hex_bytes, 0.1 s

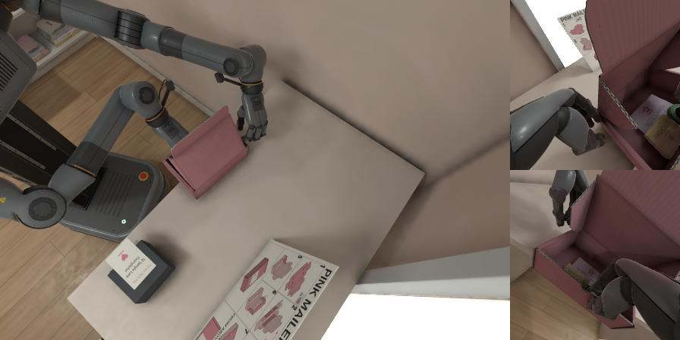R -208 824 419, -3 100 7, 74 7 -67, 0, tips 17 37 123, 24 51 124, 6 51 124, -13 50 121. L -26 795 456, -29 95 -8, -47 -7 88, 20, tips 17 -28 124, 25 -65 125, 6 -65 125, -14 -66 121. Base. Camera 878, 1 92 38, 100 -1 0

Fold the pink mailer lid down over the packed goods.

7F48687F88037FA7A0FF88008008008008008008008008008008008007E27DD7F38108047C5C60800800800800800800800800800800800800800800800
